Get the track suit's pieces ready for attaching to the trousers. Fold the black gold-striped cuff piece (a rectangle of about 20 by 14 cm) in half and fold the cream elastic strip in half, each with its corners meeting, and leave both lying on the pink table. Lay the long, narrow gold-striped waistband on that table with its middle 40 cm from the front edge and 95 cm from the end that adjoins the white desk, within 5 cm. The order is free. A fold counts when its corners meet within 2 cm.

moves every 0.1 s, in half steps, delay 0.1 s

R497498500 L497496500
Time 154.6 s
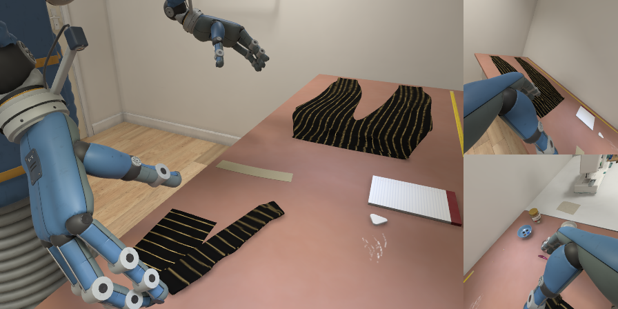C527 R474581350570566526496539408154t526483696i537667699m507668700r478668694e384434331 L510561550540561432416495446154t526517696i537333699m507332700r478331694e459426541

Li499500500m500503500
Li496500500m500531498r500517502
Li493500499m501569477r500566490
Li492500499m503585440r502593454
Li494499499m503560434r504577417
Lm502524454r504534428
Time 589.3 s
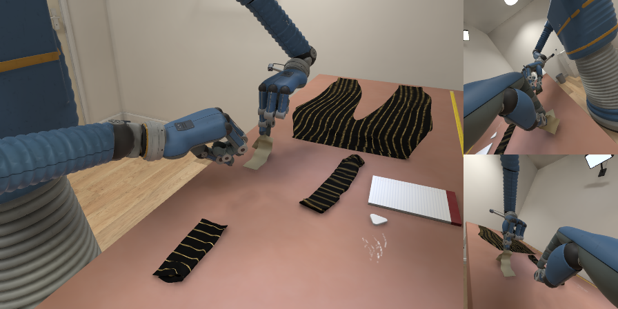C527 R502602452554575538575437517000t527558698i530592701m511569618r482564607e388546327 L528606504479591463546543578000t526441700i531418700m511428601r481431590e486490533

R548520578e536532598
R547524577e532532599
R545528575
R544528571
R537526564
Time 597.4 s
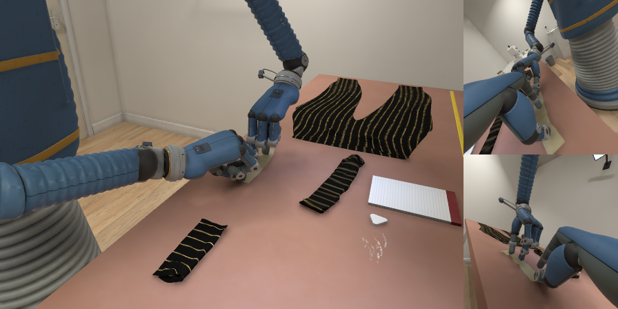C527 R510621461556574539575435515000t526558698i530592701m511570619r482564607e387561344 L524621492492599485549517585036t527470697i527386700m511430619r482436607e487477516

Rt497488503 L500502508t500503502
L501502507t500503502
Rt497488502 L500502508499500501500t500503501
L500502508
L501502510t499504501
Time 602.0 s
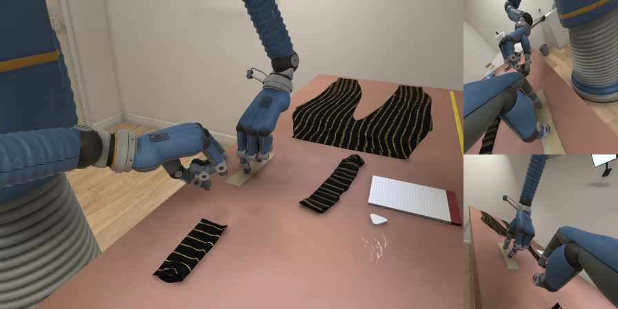C527 R489607432553581525578442523011t527549698i529601700m511570620r482564607e381537313 L517623479500600500550500587031t527465698i527387700m511430619r482436607e483464500

hold
Lt499498500
hold
Lt499496500i500503500
Lt499495500i500504500
hold
L496510501t500495500i500505500
Lt500495500
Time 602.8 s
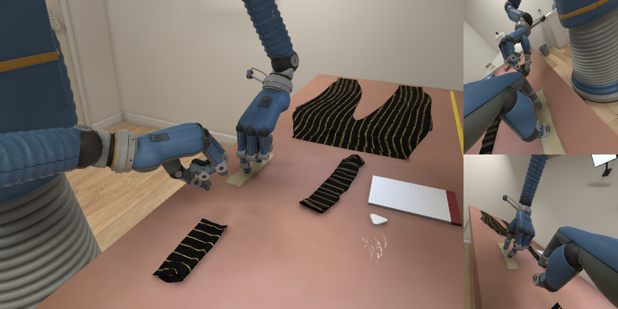C527 R489607432553581525578442523011t527549698i529601700m511570620r482564607e381537313 L517622479500600500550500587028t526463698i527388700m511430619r482436607e483465500

Li500505500
L497510503t501495500i501506500
Lt501495500i501506500
Lt501495500i501507500
L498510504500500500500t500495500i501508500
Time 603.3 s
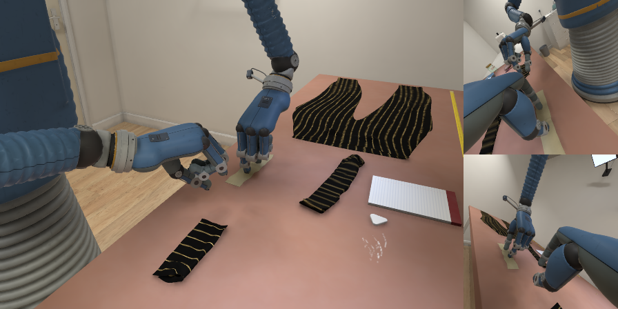C527 R489607432553581525578442523011t527549698i529601700m511570620r482564607e381537313 L517622479500600499550501587023t526459698i528390701m511430619r482436607e483465500

Lt500495500i501509499
L497512506t500495500i501510499
Lt500495500i501509499
Lt500496500i501507500
Lt500494500i501507500
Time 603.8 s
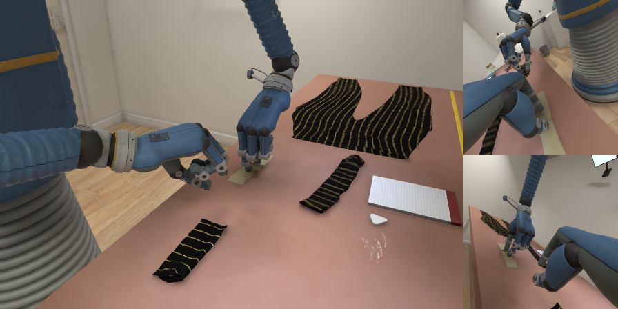C527 R489607432553581525578442523011t527549698i529601700m511570620r482564607e381537313 L517622479500600499550501587014t526454698i528399700m511430619r482436607e483465501

Lt500499499i501508499
Li501508499
Li501509499
Lt500501500
Li501509499
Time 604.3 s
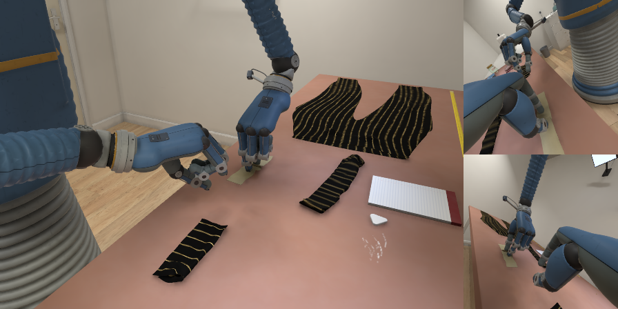C527 R489607431553581525578442523011t527549698i529601700m511570620r482564607e381537313 L517622478499600498550502587009t526452698i529405701m511430619r482436607e484465501

Li501510499
Li501511498
Li502512497
Lt501496499r500500499
Lt501492499i502511497m500500496r500499496
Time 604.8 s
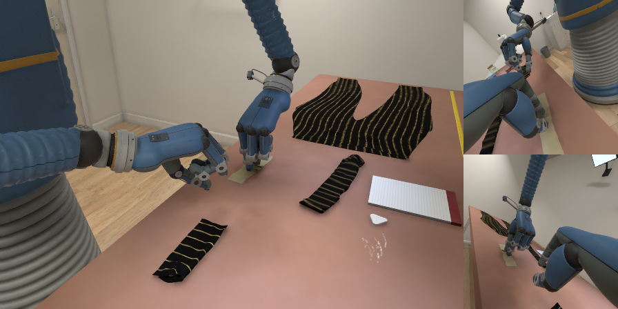C527 R489607432553581525578442523011t527549698i529601700m511570620r482564607e381537313 L517622478499600498550503587004t526451697i530413701m511430619r482436607e484466501

Lt501488498i502512496m500501495r500500495
Li502512495m500501495r500500495
Lt502490498i502509497m500500495r500500495
L494508500m500500495r500500495
Lm500500495r500499496
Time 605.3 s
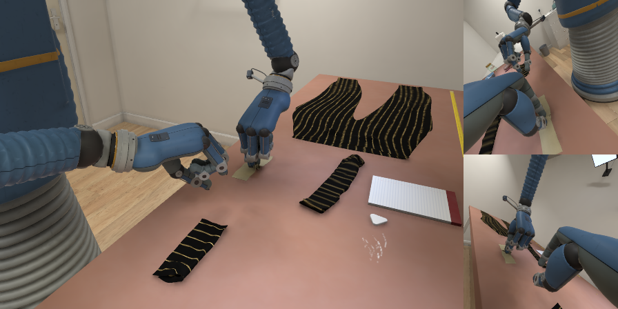C527 R489607432553581525578442523011t527549698i529601700m511570620r482564607e381537313 L517623479500600500550500587000t526445697i532423698m511431613r482435600e483465501

Lt502490498i501509497m500500495r500499496
Lm500500495r500499496
Lt502488497i501509496m500500495r500499496
Li501508497m500499496r500499497
Lm500498497r499498497
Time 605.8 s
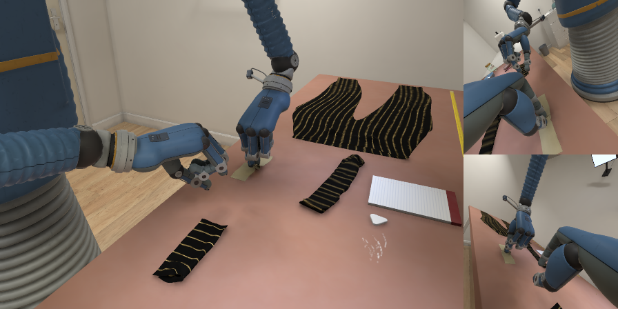C527 R489607431553581525578442523011t527549698i529601700m511570620r482564607e381537313 L517623479500600500550500587000t525445697i532426697m511430604r482434593e483465500

hold
L496506498t502491498i500503499m500499501r500499501
L496504498t502504500i498485503m500501508r500502507
L496502498t501516501i495469503m500503513r501504511
Lt501520501i495463502m500500510r500501509
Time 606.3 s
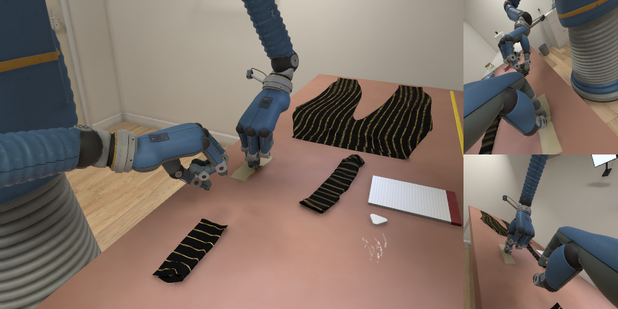C527 R489607431553581525578442523011t527549698i529601700m511570620r482564607e381537313 L517623479500600500550500587000t525444697i532425698m511428603r481432591e483465500

Lt500520501i495462500m499499510r500501509
Lt500508500i497471498m500500504
Lt500505500i498480498m500500503
Lm500500502
Li500504501
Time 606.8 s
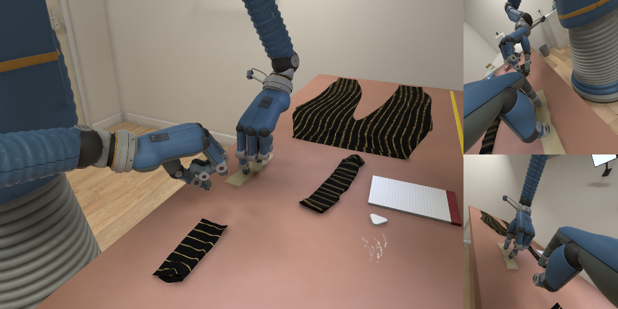C527 R489607431553581525578442523011t527549698i529601700m511570620r482564607e381537313 L517623479500600500550500587034t526464697i526378698m511430618r481435606e483465500

Li501510502
Lt501503501i501510502
Lt501495500i501502500m500500499r500500499
Lt501486499i501507499m500501495r500500496
Lt501482497i501511498r500500495
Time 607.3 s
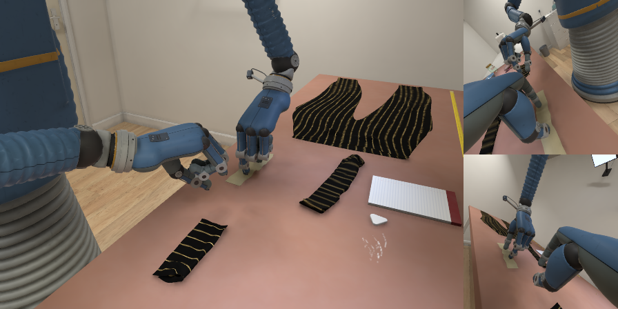C527 R489607431553581525578442523011t527549698i529601700m511570620r482564607e381537313 L517622479500600499550501587033t526465698i527382700m511430620r481435606e483465500

Lm500501495r500500495
Lt501493499m500500495r500500495
Lt500501501i500500501m500500495r500499495
Lt499503502i499497501m500500495r500499496
Lm500500495r500499496
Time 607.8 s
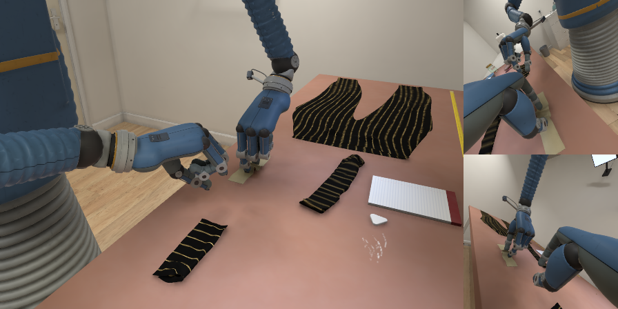C527 R489607432553581525578442523011t527549698i529601700m511570620r482564607e381537313 L517623479499600499550501587011t527448695i528392698m511431612r482435599e484465501

Lm500499497r500498497
L497500503t500503501m500499500r500499500
L497498503t500504501i500498501m500499503r500500504
L497494503i500497501m500500505r500501505
L499488501t500504501m500500505r500501505
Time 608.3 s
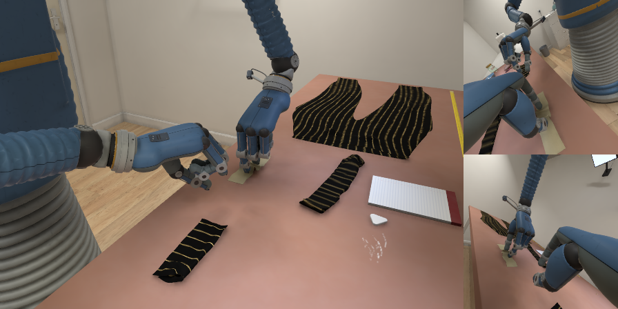C527 R489607432553581525578442523011t527549698i529601700m511570620r482564607e381537313 L517623479500600499550501587013t527449697i527390699m511430608r481433596e483465501

L497484500m500500505r500501504
L497482500m500500504r500501503
L497484500m500500503r500501503
L497488500t500512500i499499500m500500504r500501505
hold
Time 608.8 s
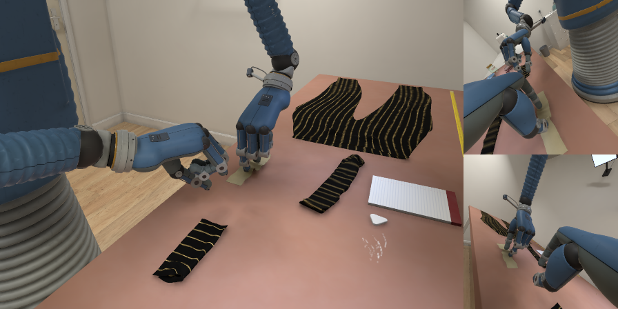C527 R489607432553581525578442523011t527549698i529601700m511570620r482564607e381537313 L517621479500600499550501587018t527452697i528387700m511430615r482435602e483463501

Lm499499504r500500503
hold
Lm500500502
hold
L499500501
L500508503499500501500
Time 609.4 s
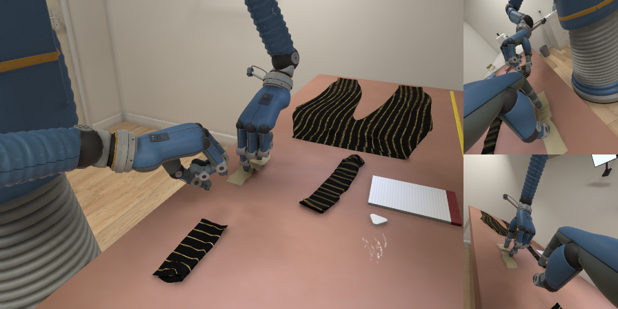C527 R489607432553581525578442523011t527549698i529601700m511570620r482564607e381537313 L517620479500600499550501587031t526464697i527385700m511430620r482436607e483463501

L501514504
L500518503
L499514501
L497508500
Lt500501501
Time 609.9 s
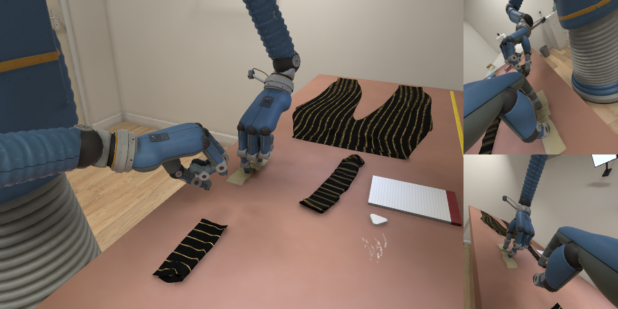C527 R489607432553581525578442523011t527549698i529601700m511570620r482564607e381537313 L518623480499600499550502587030t527464697i527385700m511430620r482436607e484465501

hold
Lt499501501
Lt499502501
Lt499504501i500499500
L497508503t499513501i499490500
L498508504t499519500i499485500
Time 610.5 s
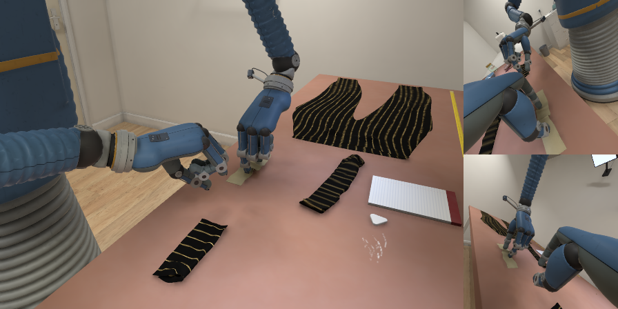C527 R489607432553581525578442523011t527549698i529601700m511570620r482564607e381537313 L518622480500600500550501587030t527463698i527385700m511430620r482436607e483465500

L500508506t499521500i500485500
L501508510t499518500i500494500
Lt500513500
L500506511t500509500
L500506511i500501500
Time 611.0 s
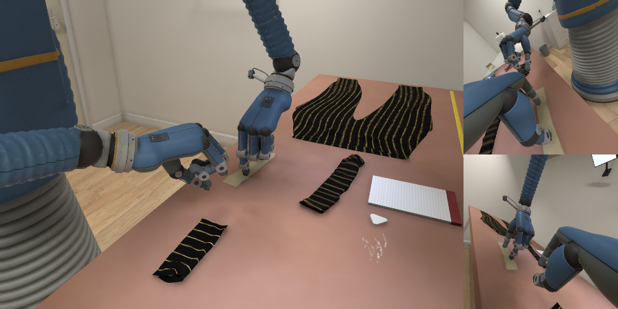C527 R489607432553581525578442523011t527549698i529601700m511570620r482564607e381537313 L518623480500600500550501587054t526481698i526371700m511430620r482436607e484466501

L500506511t501500500
L501506510t501491500i500506500m500500497r500500497
L501506510t502485499i501510499m500501495r500500495
Lt502483499i502513499m500501495r500500495
Li501509499m500500495r500500495
